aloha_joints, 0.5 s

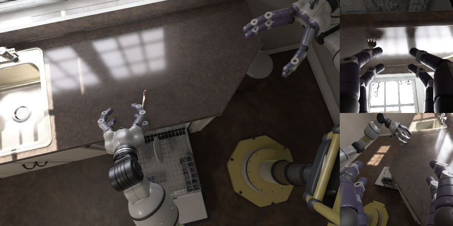R joints 47 49 0 126 100 -82 99, 598 -284 1133, 43 81 -40, 83 -53 -18, 202, tips 29 -117 235, 29 116 235, -29 116 235, -29 -116 235. L joints 75 27 -44 70 -105 73 69, 1030 193 971, 51 -56 -65, 77 63 6, 83, tips 29 53 235, 29 -56 235, -29 -53 234, -29 53 235. Torso joints 454. Camera 756 275 1892, 10 -19 -98, -89 -45 0
[1.315, 0.466, -0.764, 1.226, -1.839, 1.267, 1.207, 0.41, 0.029, 0.053, 0.235, 0.029, -0.056, 0.235, -0.029, -0.053, 0.234, -0.029, 0.053, 0.235, 0.817, 0.853, 0.005, 2.194, 1.753, -1.438, 1.727, 1.00, 0.029, -0.117, 0.235, 0.029, 0.116, 0.235, -0.029, 0.116, 0.235, -0.029, -0.116, 0.235, 0.454]

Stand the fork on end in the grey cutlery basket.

[1.362, 0.417, -0.728, 1.069, -1.617, 1.443, 0.875, 0.40, 0.029, 0.053, 0.235, 0.029, -0.053, 0.234, -0.029, -0.053, 0.234, -0.029, 0.053, 0.235, 0.816, 0.853, 0.006, 2.194, 1.753, -1.438, 1.726, 1.00, 0.029, -0.117, 0.235, 0.029, 0.116, 0.235, -0.029, 0.116, 0.235, -0.029, -0.116, 0.235, 0.454]
